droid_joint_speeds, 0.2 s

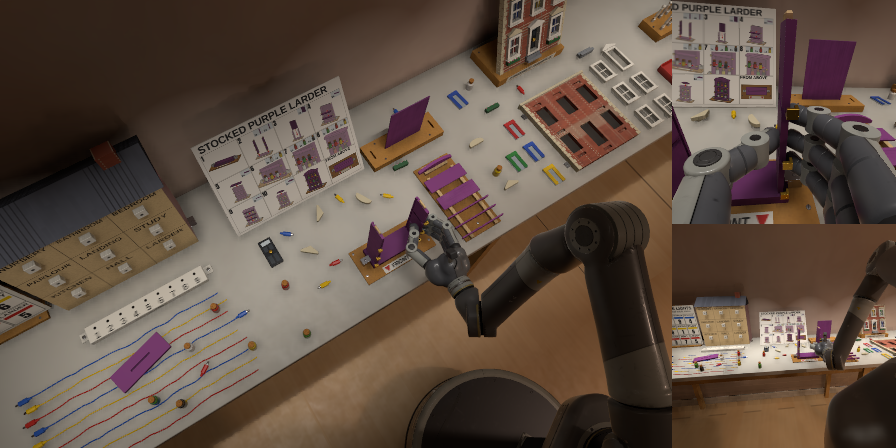R joints 51 67 21 125 27 -107 103, 598 -306 105, 84 -52 -17, -53 -85 0, 0, tips 0 -15 174, 30 9 177, 0 9 178, -30 10 178. Torso joints 841. Base. Camera 524 227 1300, 20 -33 -92, -84 -54 0

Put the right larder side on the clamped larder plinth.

[0.01, -0.05, 0.01, 0.04, 0.00, 0.01, 0.00, 1.00, 0.000, 0.000, 0.000, 0.000, 0.000, 0.000, 0.000, 0.000, 0.000, 0.000, 0.000, 0.000, 0.002, 0.000, 0.000, 0.00]
